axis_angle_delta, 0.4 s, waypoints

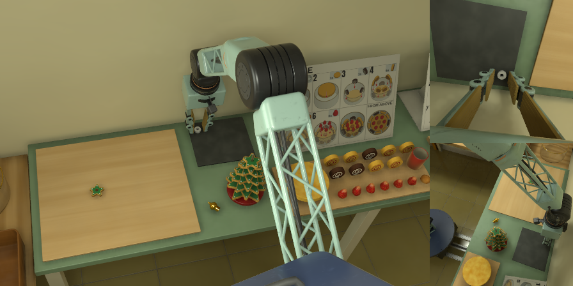R 975 53 36, 12 0 -99, 0 100 0, 35. Base. Camera -92 374 1424, 57 -21 -80, -24 -97 8

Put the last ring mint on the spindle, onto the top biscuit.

position: 0.0 0.0 -0.3; rotation: 0.14 -0.99 0.02 0.4
base: 0.0 0.0 0.0
